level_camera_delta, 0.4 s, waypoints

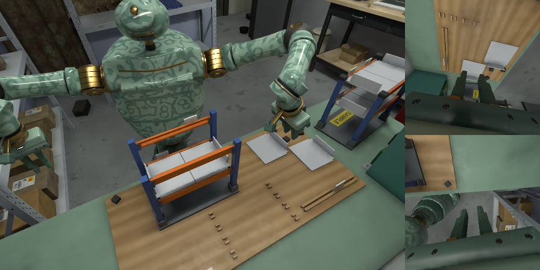R -514 517 396, 0 100 0, -81 0 -58, 21. L 265 515 503, 30 94 16, -45 -1 89, 25. Base. Camera 813, -3 71 70, 100 5 0

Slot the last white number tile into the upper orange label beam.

R500500500 L612600477500500499500 B500500500
